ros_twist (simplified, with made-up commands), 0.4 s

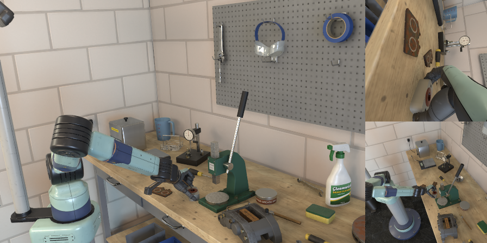R 481 83 18, 62 13 -78, -15 99 5, 71, tips 15 4 125, 24 89 125, 6 90 125, -10 40 64, -22 39 57. Camera 504 -1213 668, -3 96 -26, 100 1 -7

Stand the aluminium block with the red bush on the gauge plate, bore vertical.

twist: {linear: {x: -0.047, y: 0.064, z: 0.061}, angular: {x: 0.00, y: 0.00, z: 0.00}}
gripper: {position: 0.056}
thumb: {thumb_x: 0.000, thumb_y: 0.007, thumb_z: -0.002}
index: {index_x: 0.000, index_y: -0.006, index_z: -0.002}
middle: {middle_x: 0.000, middle_y: -0.005, middle_z: 0.000}
ring: {ring_x: 0.000, ring_y: 0.000, ring_z: -0.010}
little: {little_x: 0.001, little_y: 0.002, little_z: -0.006}
